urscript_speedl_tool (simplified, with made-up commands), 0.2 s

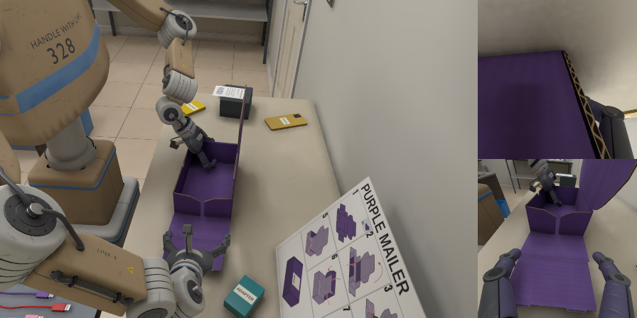R -56 641 450, 4 49 87, 100 -3 -3, 118, tips 0 -68 147, 0 67 147. L -27 699 777, 58 82 3, 5 -8 100, 6, tips 0 15 129, 0 -8 127. Base. Camera 702, 4 66 75, 100 -6 0

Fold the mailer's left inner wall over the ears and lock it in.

right: speedl(in_tool([-0.003, -0.004, -0.036, 0.14, -0.36, -0.66]), a=5)
right: rq_move(50)
right: set_thumb([0.000, 0.018, -0.003])
right: set_index([0.000, -0.023, -0.002])
left: speedl(in_tool([0.000, 0.000, 0.000, 0.00, 0.00, 0.00]), a=5)
left: rq_move(255)
left: set_thumb([0.000, 0.000, 0.000])
left: set_index([0.000, 0.000, 0.000])
set_base([0.000, 0.000, 0.00])
